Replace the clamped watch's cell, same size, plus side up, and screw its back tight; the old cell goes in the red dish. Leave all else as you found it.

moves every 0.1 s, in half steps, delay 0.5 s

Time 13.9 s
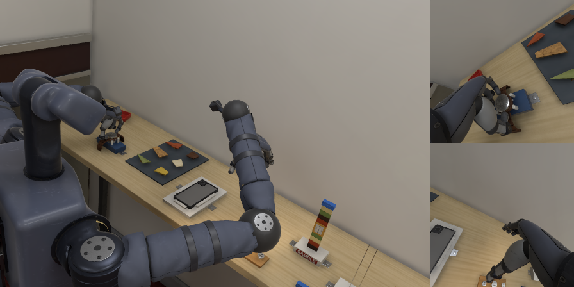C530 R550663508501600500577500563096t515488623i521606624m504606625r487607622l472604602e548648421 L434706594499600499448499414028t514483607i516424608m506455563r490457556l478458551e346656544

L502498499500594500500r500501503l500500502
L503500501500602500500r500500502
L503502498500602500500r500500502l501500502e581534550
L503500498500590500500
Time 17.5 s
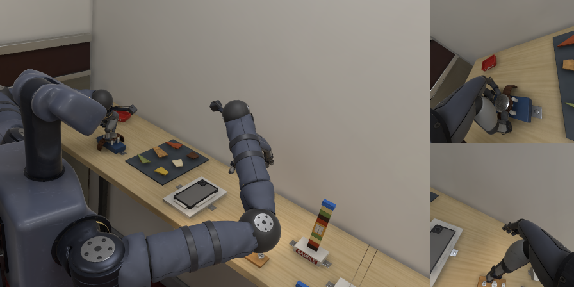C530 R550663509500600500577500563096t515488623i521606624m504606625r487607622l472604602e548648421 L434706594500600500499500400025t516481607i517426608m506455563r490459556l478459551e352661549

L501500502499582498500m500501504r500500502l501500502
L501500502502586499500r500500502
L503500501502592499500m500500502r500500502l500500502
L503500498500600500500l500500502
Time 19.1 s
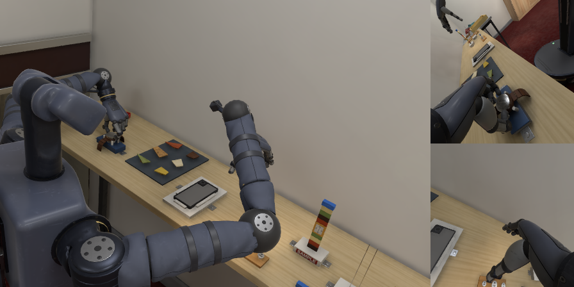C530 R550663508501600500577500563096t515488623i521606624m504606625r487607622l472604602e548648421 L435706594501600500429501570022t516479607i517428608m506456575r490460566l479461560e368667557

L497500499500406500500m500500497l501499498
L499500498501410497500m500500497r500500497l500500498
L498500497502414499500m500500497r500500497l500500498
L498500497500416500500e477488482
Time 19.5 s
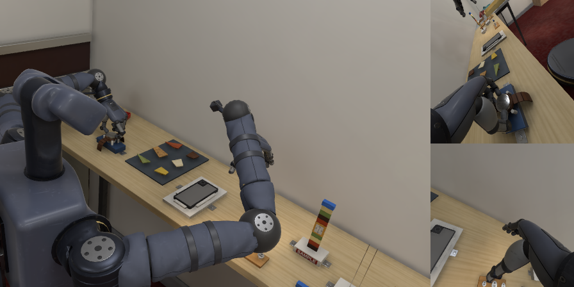C530 R550663509500600500577500563096t515488623i521606624m504606625r487607622l472604602e548648421 L435706595500600500410500544021t516479606i517429607m506456572r490460564l479461557e359664553

L501500497500418500500m500500497r500499497l500499498
L501500497500416500500
L501500497500412500500m500500497l500499498
L501500497500410500500
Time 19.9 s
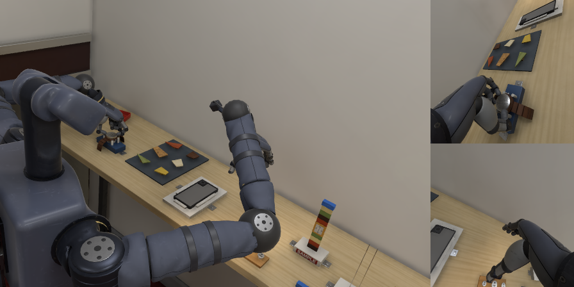C530 R550663509500600500577500563096t515488623i521606624m504606625r487607622l472604602e548648421 L434706595500600500403499477021t517478606i517429607m506456569r490460561l479460555e347657545

L501500497501406502500m500499498r499499499l500499499
L502500499501410502500
L503500498501424502500
L502500499501442502500r500498499
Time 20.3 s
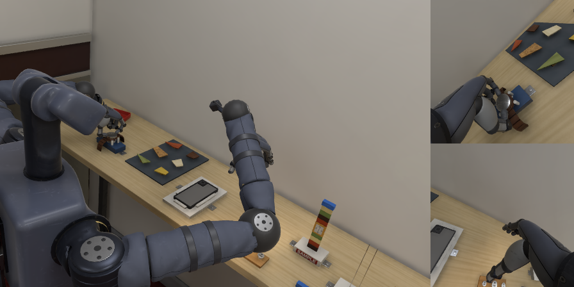C530 R550663509501600500577500563096t515488623i521606624m504606625r487607622l472604602e548648421 L433706595500600499434499425021t516478606i517429607m507456565r490459557l479459552e344656543

L502500499500468500500
hold
hold
L502492499
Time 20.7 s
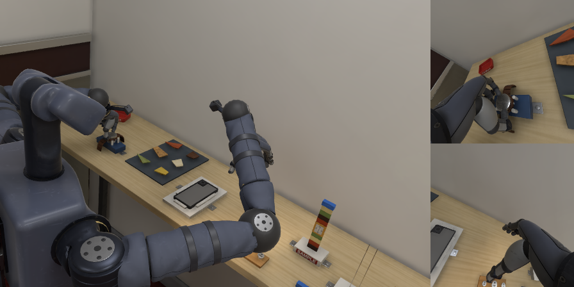C530 R550663509501600500577500563096t515488623i521606624m504606625r487607622l472604602e548648421 L433706594500600500495500400021t517478607i517429607m506455563r490459556l478458551e353661550

L498482501
L484468508
L460462516501502502500t499495498i501508498
L426474525500504500500t499497499i501505499
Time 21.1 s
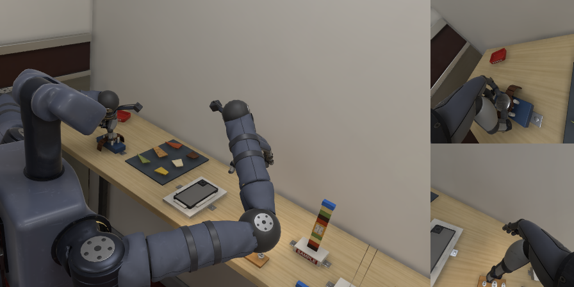C530 R550663509501600500577500563096t515488623i521606624m504606625r487607622l472604602e548648421 L433706594501600500522500402021t516478606i517429607m506455563r490457556l478458551e359665553

L399496535500506500500t499498499i501504499m500500501r500500501
L393524540500506500500l501500501e424456439
L405550537500506500500i501505498m500500502
L438568522t500497499m500500501
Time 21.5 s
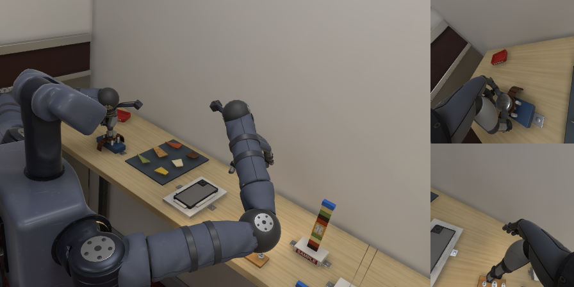C530 R550663509500600500577500563096t515488623i521606624m504606625r487607622l472604602e548648421 L433703594500600500522500402021t517478606i517429607m506455563r490457556l478458551e359664553

L469574510500502500500t500496499i501506498
L490556504t500495498i501507497m500500499l500500499
L498532501r500500499
L500514500t500494498i501508497
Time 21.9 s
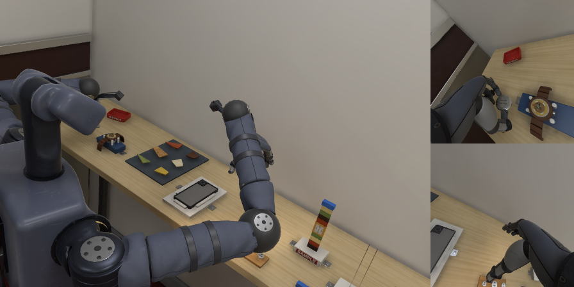C530 R550663508500600500577500563096t515488623i521606624m504606625r487607622l472604602e548648421 L413701602500600500518500402021t517478607i517429608m506455563r490457556l478458551e344655543

Lt500496499i501505499
Lt500498500i500502500
Lt500501500i500499500r500500501
Lt500502500i500498500
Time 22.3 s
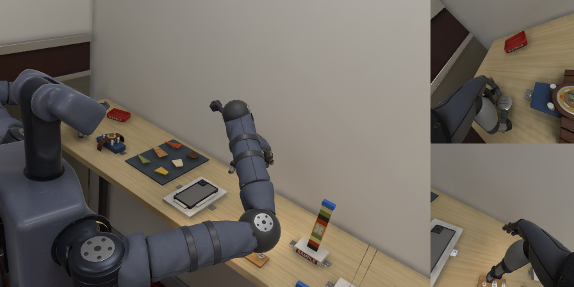C530 R550663509500600500577500563096t515488623i521606624m504606625r487607622l472604602e548648421 L404715605500600500516500401021t517478607i517429608m506455564r490457557l479458552e340652538

Lt499504500i500496500
Lt498505501i499494501
Lt499504501i499494501m500501505r500501504l501502502
Lt500502500m500502507l501502505
Lm500502508l500501504
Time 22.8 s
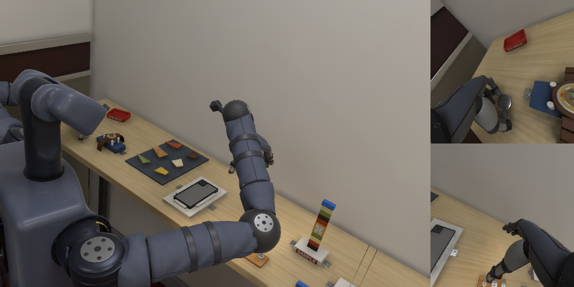C530 R550663508501600500577500563096t515488623i521606624m504606625r487607622l472604602e548648421 L404716605500600500516500401021t517478606i517430607m506455563r490457556l478458551e340652538

Lm500500506r500502504l500501503
Lr500502504
Lm500499502r500501504l500500502
Ll500500502
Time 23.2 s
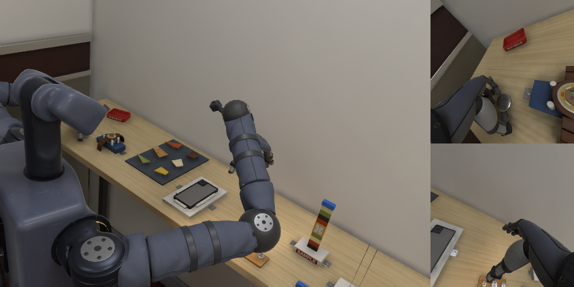C530 R550663509500600500577500563096t515488623i521606624m504606625r487607622l472604602e548648421 L404717605500600500516500401029t515484607i516423608m506456566r490458559l479459552e340653538

Lr500500502
Ll500500502
L500498500
L500488500
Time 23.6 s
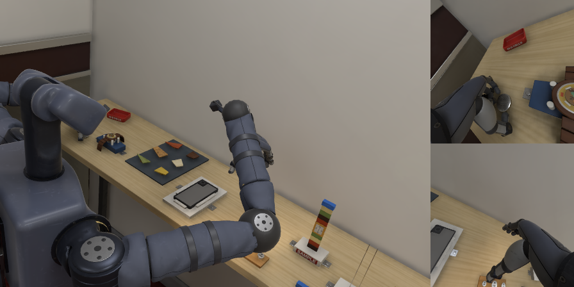C530 R550663509501600500577500563096t515488623i521606624m504606625r487607622l472604602e548648421 L404717605500600500516500401029t516484607i516422608m506456573r490460564l479461556e340653539

L502472499t501496500i500503500l501500501
L508448495500506500500t502488500i501511500
L516430492500516500500t501493500i500504500
L532434487500528500500t500498499i500503499m500500499r500499498l500500499
L546450483500540500500t499503500i500503500m500500501r499500500l500501500
L557470481500546500500t500501500i501505500
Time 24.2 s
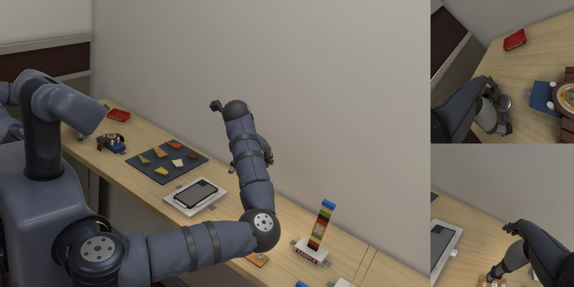C530 R550663509501600500577500563096t515488623i521606624m504606625r487607622l472604602e548648421 L404716605500600500516500401029t516484607i516422608m506456574r490460566l478461559e340652538

L559484481500548500500t501498500i501505500m500500501r500500501l500500501
L560494479500550500500t501496500
L560500479500550500500i500501500
L560502479499550498500t500498499i500502499m500500499r500500499l500500499
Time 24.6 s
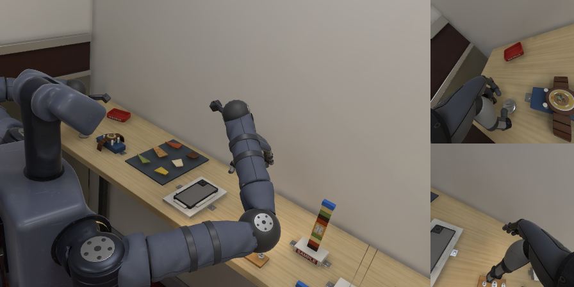C530 R550663508501600500577500563096t515488623i521606624m504606625r487607622l472604602e548648421 L408703604500600500505500400018t517476607i517428608m506456574r490460566l479461559e339652537

L557508478499548498500t500498500i499500500m499500500r499500500l501500500
L543522485500538500500t500500499i500502499r500500499
L527534490500524500500t500497499i500503499m500500497r500500497l500500498
L513532494t500499500i500499500m501500500r501500500l499500500
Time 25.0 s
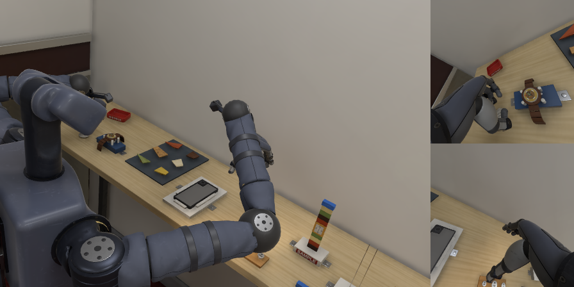C530 R550663509501600500577500563096t515488623i521606624m504606625r487607622l472604602e548648421 L421699599500600500469500405015t517476607i518434608m506456575r490460566l479461560e341653539

L503524498m500500501r500500501l500500501
Lm500500502
Lt500497501i500504501
L499502498500502500500t500495500
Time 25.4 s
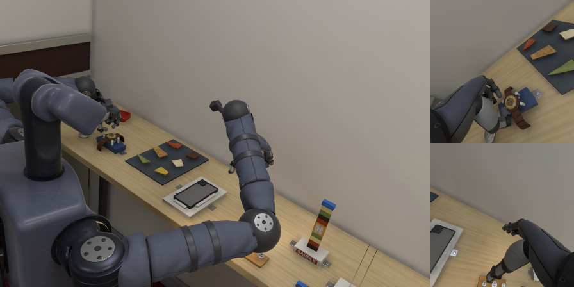C530 R550663509501600500577500563096t515488623i521606624m504606625r487607622l472604602e548648421 L432701595499600500439500421012t517473606i517435607m506456574r490460566l479461560e344655542

hold
L500502500500500500500t500501499i500505500
Lt500501499i500501499l500500499
Lt501498498i501503498m500500498r500500498l500500498
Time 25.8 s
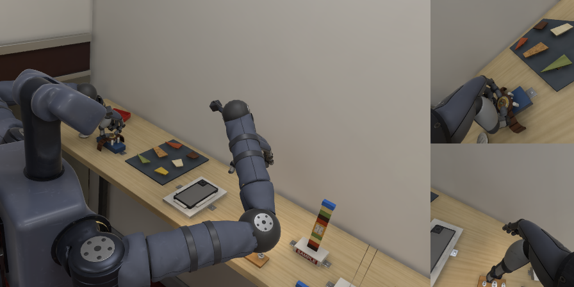C530 R550663509501600500577500563096t515488623i521606624m504606625r487607622l472604602e548648421 L434706595500600500436500423011t517472606i518434607m506456574r490460566l479461560e345656543

Lt501496498m500500497r500500497l501500497
Li501503499m500500497r500500497
Lm500500497r500500497l501500497
L500502500t500497499i500504499m500500497r500500497
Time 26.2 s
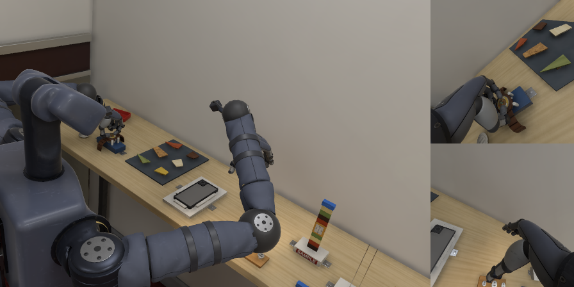C530 R550663508501600500577500563096t515488623i521606624m504606625r487607622l472604602e548648421 L434706594500600500435500424007t517469607i518437608m506456574r490460566l479461560e344656543

Lm500500497r500500497l500500498
R500498500 L500500500m500500497r500500497l500500498
R502488499 L500494500
R508476497 L499484503m500500497r500499498l500499498
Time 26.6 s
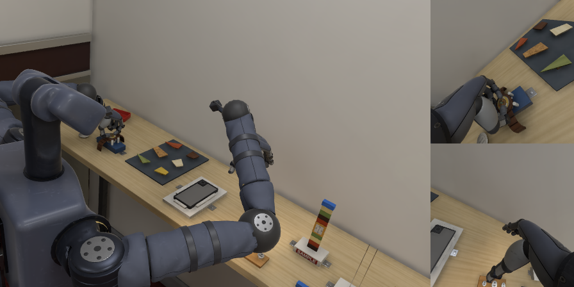C530 R550663508501600500577500563096t515488623i521606624m504606625r487607622l472604602e548648421 L434706595500600500435500424007t518469606i518437607m506456572r490460563l479461557e345656543

R527462490 L499466513500498500500m500499498
R549450481 L497454525500496500500r499498499l500499499
R573448473 L494464558500492500500m500500501r499499500l500499500
R585454470 L493480590500490500500r500499501l500500501
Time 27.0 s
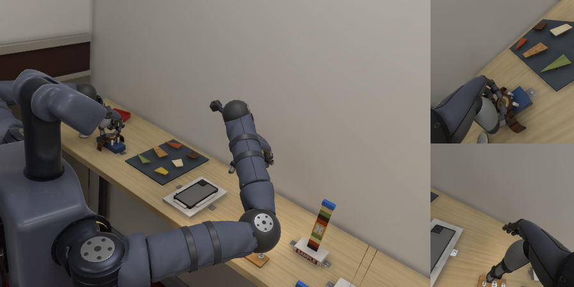C530 R550663508500600500577500563096t515488623i521606624m504606625r487607622l472604602e548648421 L434706594500600500435500424007t517469606i518438608m506456568r490460560l479461555e344655543

R583464471 L492492607500488500500t500498499m500501502r500500502
R574472475 L490498611500486500500l501500502
R552480481 L488500612503486501500
R532488487 L490500611503486501500e567518538
